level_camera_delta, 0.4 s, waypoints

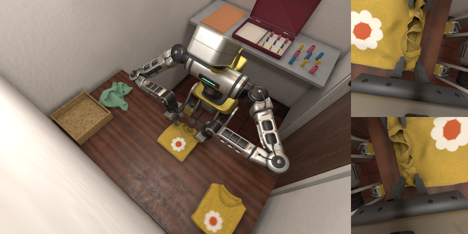R 49 954 529, 30 94 -17, -62 6 -78, 27. L 158 954 446, -22 94 26, 64 -6 77, 27. Base. Camera 1811, 3 86 51, 100 -3 0

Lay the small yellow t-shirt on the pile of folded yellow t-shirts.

R509482519505499498509 L516481511503501495509 B500500500
